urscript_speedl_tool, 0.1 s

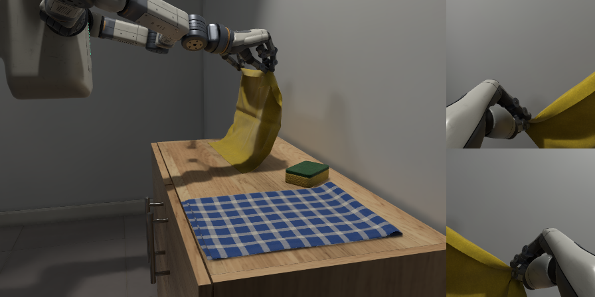R 112 61 1030, 57 75 33, 69 -65 30, 0, tips 15 38 125, 24 49 125, 5 47 125, -11 43 56, -22 42 51. L 52 67 1251, 54 83 10, -81 55 -18, 0, tips 13 -38 126, 24 -47 125, 6 -50 126, -10 -42 56, -22 -42 51. Camera 309, 0 25 97, 100 0 0

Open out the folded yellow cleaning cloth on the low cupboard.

speedl(in_tool([-0.023, 0.219, 0.016, -0.19, 0.01, 0.00]), a=5) # right
rq_move(255) # right
set_thumb([0.000, 0.000, 0.000]) # right
set_index([0.000, 0.000, 0.000]) # right
set_middle([0.000, 0.000, 0.000]) # right
set_ring([0.000, 0.000, 0.000]) # right
set_little([0.000, 0.000, 0.000]) # right
speedl(in_tool([-0.009, -0.218, -0.005, 0.34, 0.02, 0.05]), a=5) # left
rq_move(255) # left
set_thumb([0.000, 0.000, 0.000]) # left
set_index([0.000, 0.000, 0.000]) # left
set_middle([0.000, 0.000, 0.000]) # left
set_ring([0.000, 0.000, 0.000]) # left
set_little([0.000, 0.000, 0.000]) # left
